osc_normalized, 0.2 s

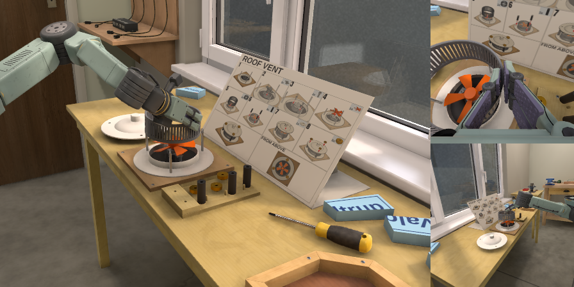R 776 -93 146, 77 32 -55, 39 -92 0, 4. Base. Camera 264 -1075 568, 47 79 -40, 86 -50 1

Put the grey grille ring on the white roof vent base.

[-0.012, -0.014, -0.088, 0.000, 0.000, 0.000, 1.00, 0.000, 0.000, 0.000]
